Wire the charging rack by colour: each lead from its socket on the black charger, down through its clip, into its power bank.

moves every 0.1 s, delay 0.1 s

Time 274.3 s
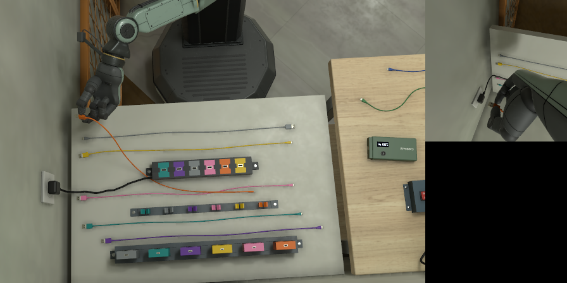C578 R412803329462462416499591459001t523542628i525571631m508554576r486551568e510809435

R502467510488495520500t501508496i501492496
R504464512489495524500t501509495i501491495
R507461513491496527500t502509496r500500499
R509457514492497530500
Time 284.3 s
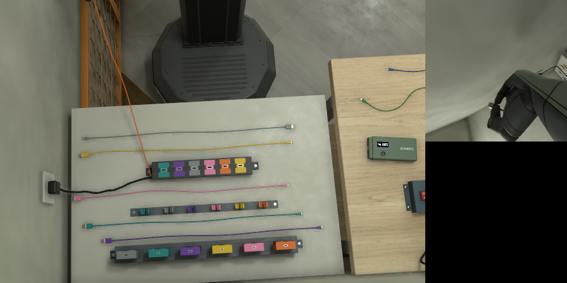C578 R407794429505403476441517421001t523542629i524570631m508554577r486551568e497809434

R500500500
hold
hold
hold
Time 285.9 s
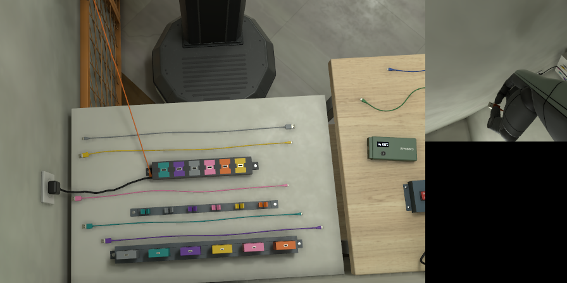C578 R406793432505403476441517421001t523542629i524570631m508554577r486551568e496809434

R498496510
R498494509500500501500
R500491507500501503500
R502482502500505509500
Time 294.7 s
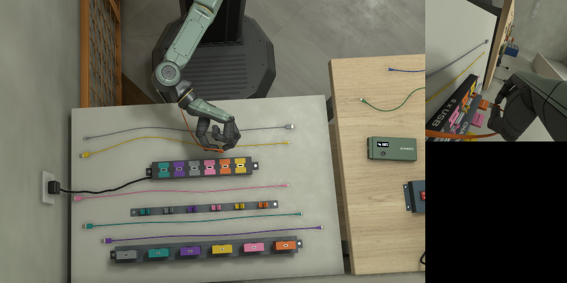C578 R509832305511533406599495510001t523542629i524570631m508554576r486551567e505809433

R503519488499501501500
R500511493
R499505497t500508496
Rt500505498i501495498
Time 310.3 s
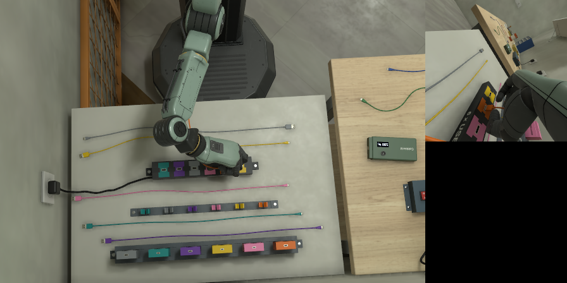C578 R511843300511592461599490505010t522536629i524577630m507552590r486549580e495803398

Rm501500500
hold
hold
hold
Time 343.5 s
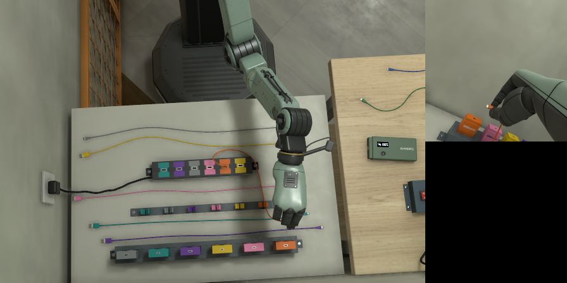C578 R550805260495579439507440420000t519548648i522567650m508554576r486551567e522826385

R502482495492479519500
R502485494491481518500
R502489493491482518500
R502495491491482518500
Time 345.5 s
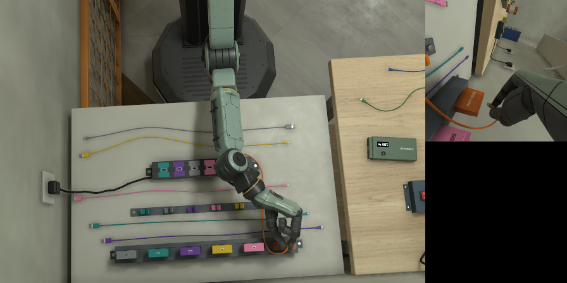C578 R550825246511532406599484506000t519548648i522566650m508554576r486551567e507825379

hold
hold
R501498497504496501500
R501497493508493502500
R501497490510491503500
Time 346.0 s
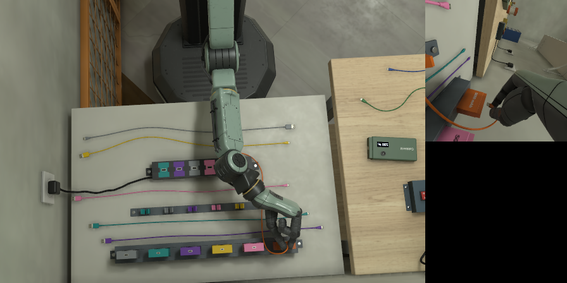C578 R550824245514536408598485510000t519548648i522566650m508554576r486551567e507822375

R501499489511491503500
R500501488507495501500
R500504490503498500500
R501506494
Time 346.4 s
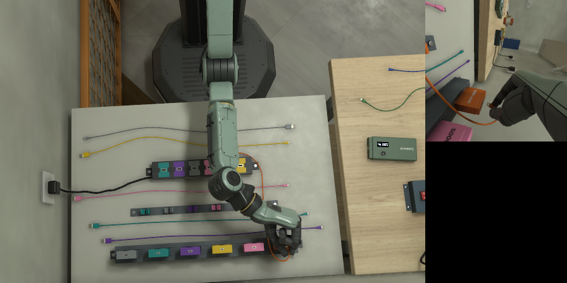C578 R551825240522547415597486518000t519548648i522566650m508554576r486551567e506815365

R501506497
R500504500
R500502502
R500501504
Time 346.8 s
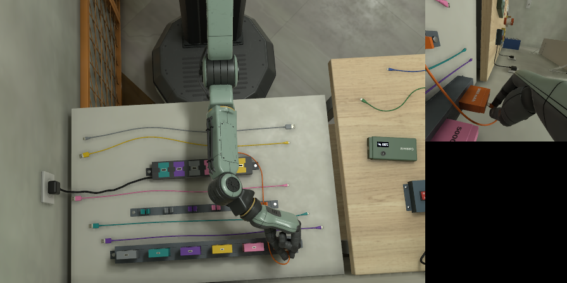C578 R551827239522548415597486518000t519548648i522566650m508554576r486551567e506815364

R500500505
R500500505
R500501505
R500502505
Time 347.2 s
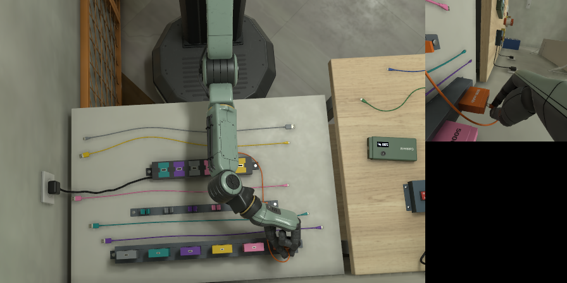C578 R551827241522547415597486518000t518548648i522566650m508554576r486551567e506816366

R500502504
R500501504
R500501503
R500499503
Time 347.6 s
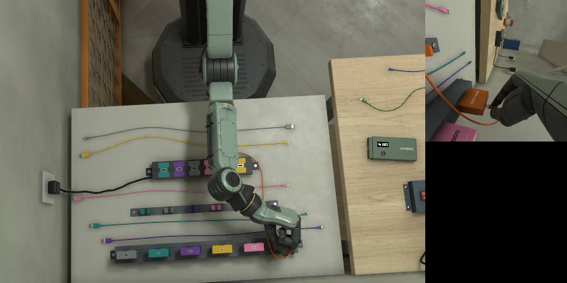C578 R551826242522547415597486518000t517548648i522566650m508554576r486551567e506817367

R499496503
R499495504
R500494505
hold
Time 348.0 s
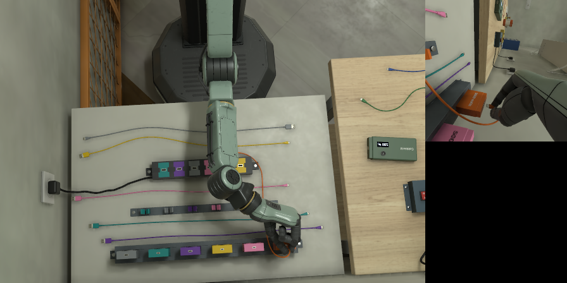C578 R551825243522548415597486518000t517549648i522566650m508554576r486551567e506818368

R500499501
hold
hold
R499500500500501498500
R499501499500503495500
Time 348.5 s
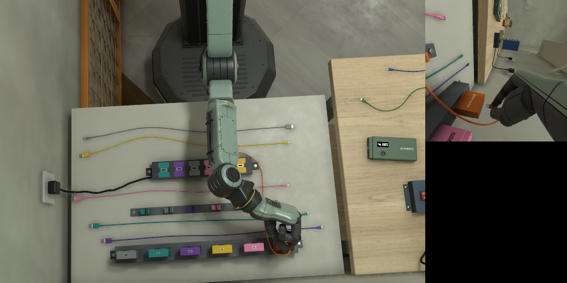C578 R551824244522547415597486518000t517549648i522566650m508554576r486551567e505818368

R499502499500505492500
R498503498501506491500
R498503498500506491500
R499503499500505492500
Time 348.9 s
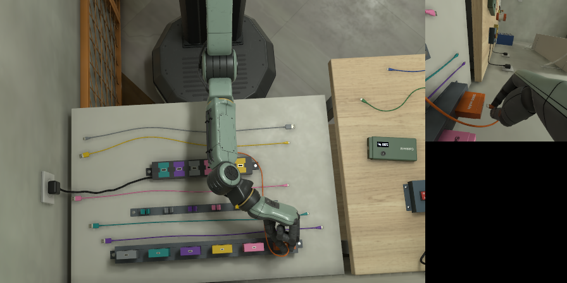C578 R550825243521546414596474510000t517549648i522565650m508554576r486551567e505820372

R500503500
R500502500500501499500
hold
hold
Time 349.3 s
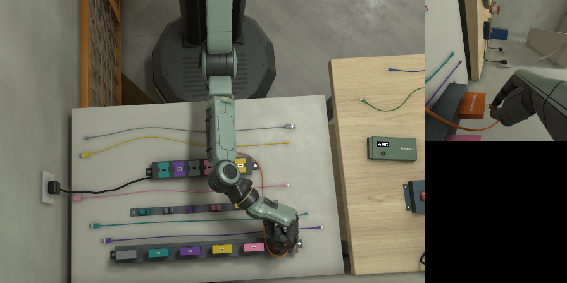C578 R550826243521545413595469506000t517549648i522565650m508554576r486551567e505821373

R500500500
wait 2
R500500500500500499500
R500501500
R500501500500500499500
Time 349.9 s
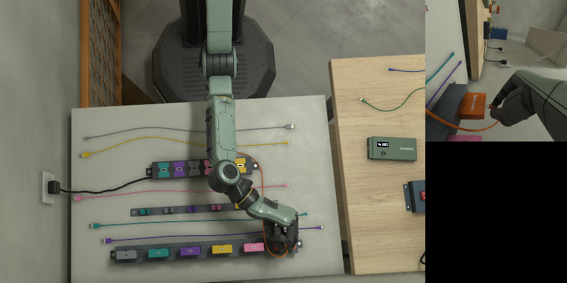C578 R550826243521545413594468506000t517549648i522565650m508554576r486551567e505821373

hold
R500501500499500500500
R500502501497500500500
R500502502494500500500
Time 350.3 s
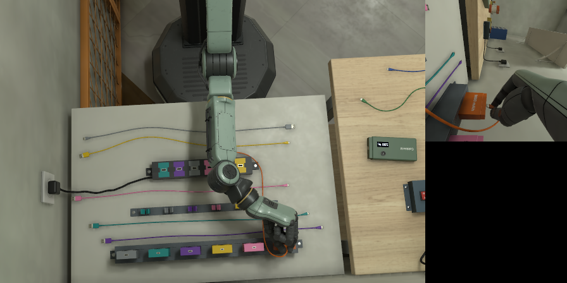C578 R550827243521543412594467507000t517549648i522566650m508554576r486551567e505822373

R500502503491500499500
R500503503489500499500
R499503503489500499500
R500503502491500499500
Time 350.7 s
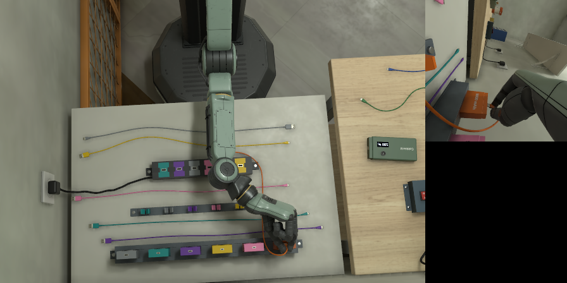C578 R550827244522528407594468512000t517549648i522566650m508554576r486551567e505824377

R500503502492500500500
R500502503
R500502503
R500502502502500500500
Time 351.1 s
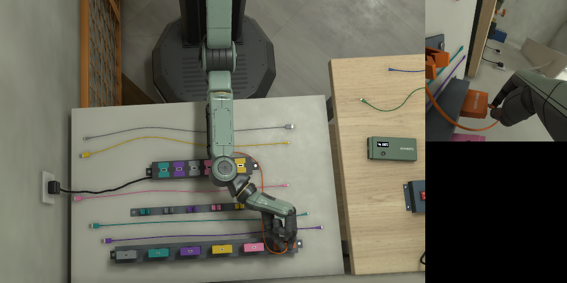C578 R550827245522522405594469514000t516549647i522566650m508554576r486551567e505825379

R500502502504500500500
hold
hold
hold
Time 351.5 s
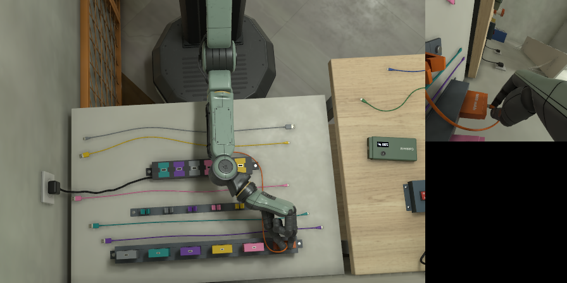C578 R550827245522524405594468513000t516549647i522566650m508554576r486551567e505825379

R500500500
R500498500
R500497498
R501496497
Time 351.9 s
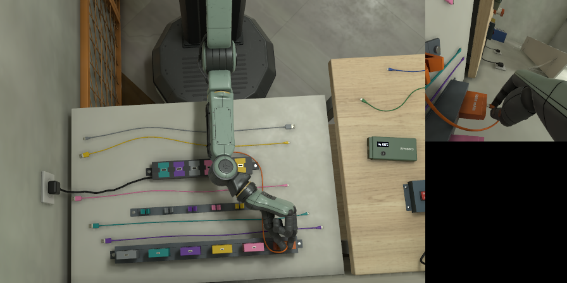C578 R550826245522525406594468513000t517549648i522566650m508554576r486551567e505825379

R501497498
hold
hold
hold
R500500500499499501500
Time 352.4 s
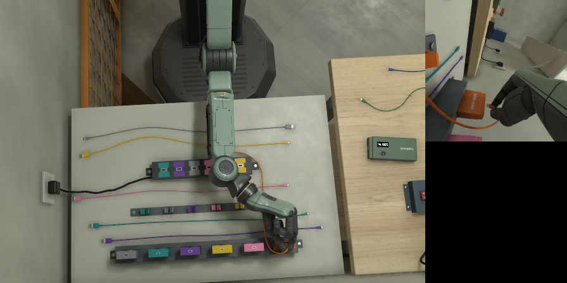C578 R550826245522525406594468513000t517549648i522566650m508554576r486551567e505825378

R500501500497499502500
R500502500495499502500
R501502500493499503500
R501502500492498503500
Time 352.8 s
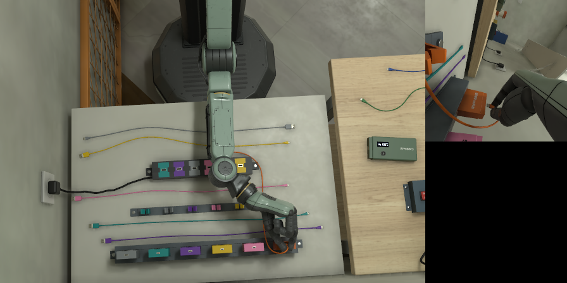C578 R550826244522519404595473517000t517549648i522566650m508554576r486551567e505825378

R501502500493498503500
R500501500495499503500
R500501500496499502500
hold
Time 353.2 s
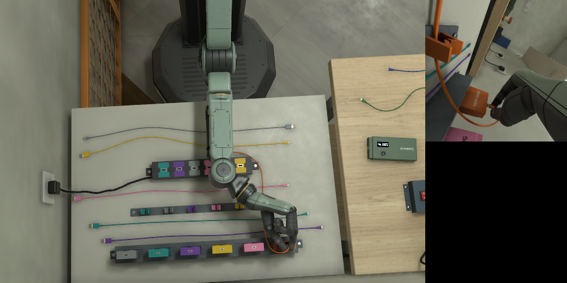C578 R551826244524511404595478521000t517549648i522565650m508554576r486551567e505825378

hold
hold
R500499499500499500500
R501499498500498500500
R500500499
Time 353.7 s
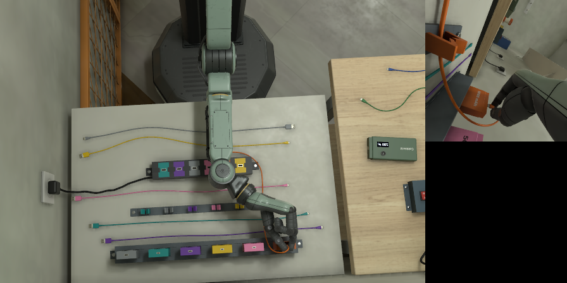C578 R551826244525511404595478522000t517549648i522565650m508554576r486551567e505824377

hold
R500501500
hold
R500501500
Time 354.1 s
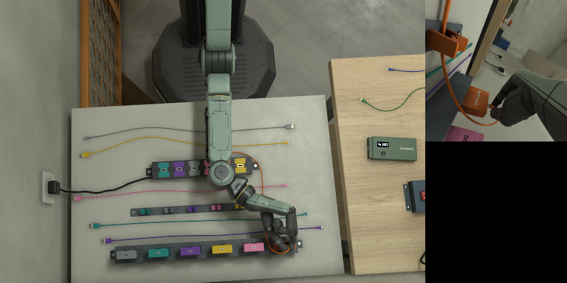C578 R551826244526511404595478523000t517549648i522565650m508554576r486551567e505824377

R500501500
R501501500500500499500
Rt504505498i501495498r500501500
R500501500500500497500t504501500i500499500
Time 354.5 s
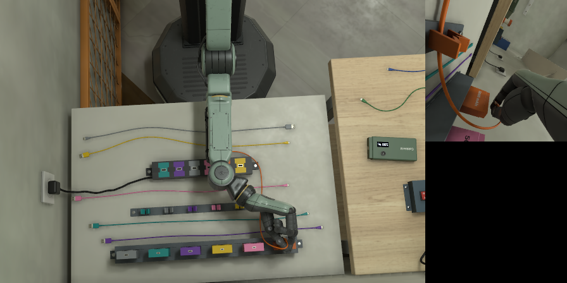C578 R551827244526511404595478523000t516552647i523561648m508554576r486551567e505824377

R499501500500500495500t504502500
R499501500499500494500t504504499i500497499
R499501500499500494500t505507499i501494498
R499501500500500496500t505508498i501492497
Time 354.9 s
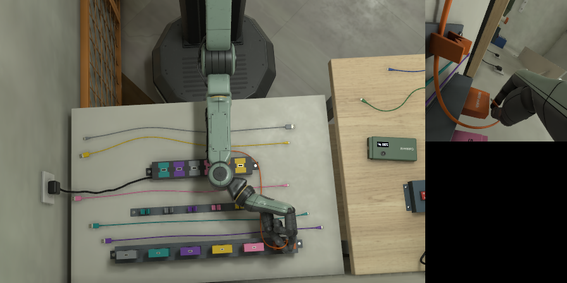C578 R551827244527508404593471523000t516550647i523562649m508554576r486552567e504824376

R499501500500500497500t505510497i501490496
Rt505512496i501488495
Rt505513495i502487495
hold
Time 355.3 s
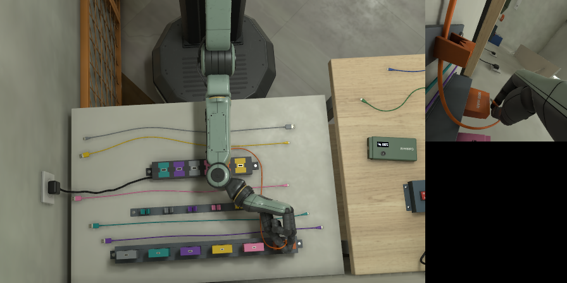C578 R550827244527507404592467523000t515551647i523562649m508554576r486552567e504824376

hold
Rt505508498i501492497
Rt505504500i501496499
R500498500502500500500t505504499
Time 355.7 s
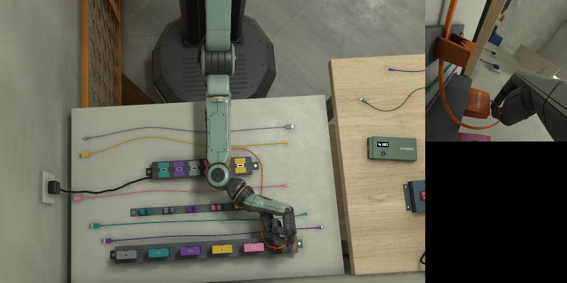C578 R551827244527507404592467523000t515550647i523562649m508554576r486552567e504824376

R501495501505500500500t505506498i501495498
R502491501508499500500t505508497i501492497
R502489502511499500500t504506499i500495498
R504489504513500500500t505507499i501493498
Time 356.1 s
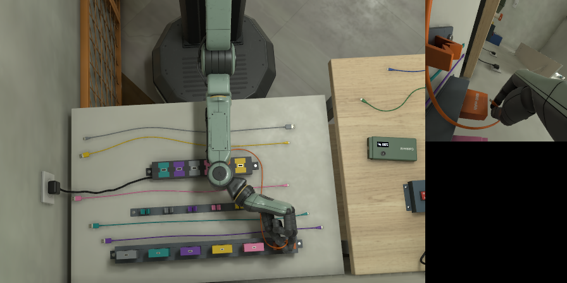C578 R551825244528516405591465521000t516550647i523562649m508554576r486552567e504824377

R507491507515501499500t505509498i501492497
R510494510516501497500t505511496i502490496
R514497513518501494500t504506498i500494498
R516500515519502493500i501495498
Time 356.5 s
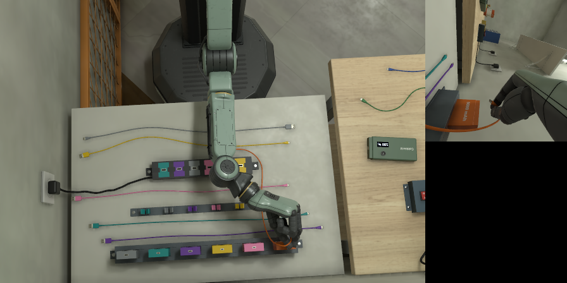C578 R555823248528537411590459511000t516551648i523562649m508554576r486552567e506825378

R515501516519503494500t504507498i501494498
R515502517519504494500
R515502516519505494500t504509497i501492497
R515503516519505494500t505510497i502490496
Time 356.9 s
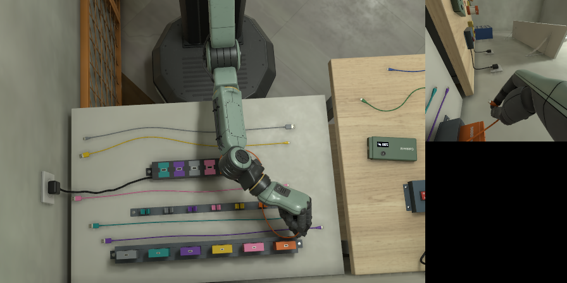C578 R562825257528561425585449490000t516550648i523562650m508554576r486552567e509826381

R514504515519506494500t505512496i502488495
R514506515518507495500t505513496i502487495
R514506514518507495500t505515495i501486495
R513505514518507495500i502486495
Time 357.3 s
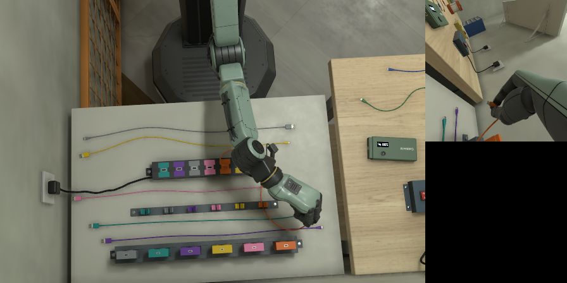C578 R568827263527575440580448470000t516551648i523561649m508554576r486552567e512827383

R511505512516507496500
R509504510512505497500
R505503506508503498500i502486494
R503501503504502499500
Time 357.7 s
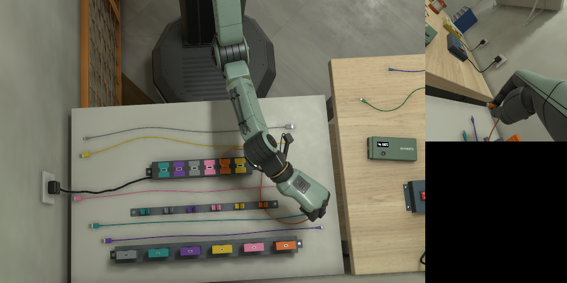C578 R573830269527586456573452451000t515551647i524561650m508554576r486552567e514827383

hold
hold
hold
R500502501502501500500
